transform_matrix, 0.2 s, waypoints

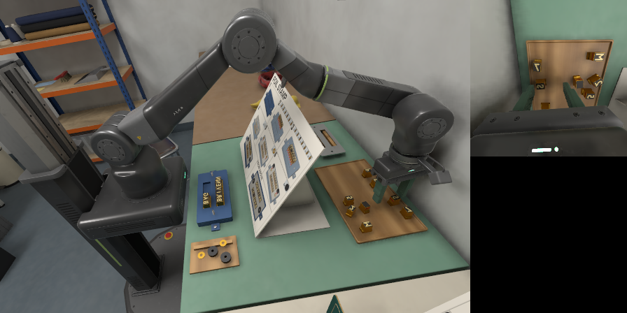R 739 -207 42, 0 0 -100, -99 -10 0, 58. Base. Camera 370 -568 541, -1 78 -62, 98 -10 -14
matrix: 0.100 -0.995 0.001 0.739 -0.995 -0.100 0.002 -0.207 -0.002 -0.001 -1.000 0.042; gripper: 0.058
base: 0.000 0.000 0.000

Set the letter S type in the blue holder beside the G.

matrix: 0.100 -0.995 0.002 0.739 -0.995 -0.100 0.002 -0.207 -0.002 -0.002 -1.000 0.030
